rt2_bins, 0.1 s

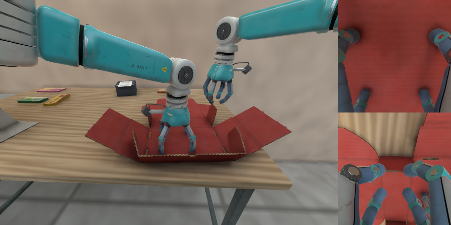R 606 -191 890, 7 1 -100, -70 71 -4, 37, tips 0 -26 123, 25 0 123, 0 25 123, -25 0 123. L 486 -33 794, 0 0 -100, 70 71 0, 113, tips 0 63 123, 63 0 123, 0 -63 123, -63 0 123. Base. Head -2 28. Camera 166 -3 1067, 88 -3 -47, -3 -100 0

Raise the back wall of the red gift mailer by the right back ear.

0 129 129 126 128 128 128 202 128 128 128 128 128 128 128 128 128 128 128 128 128 128 128 128 128 128 27 128 128 128 128 128 128 128 128 128 128 128 128 128 128 128 128 128
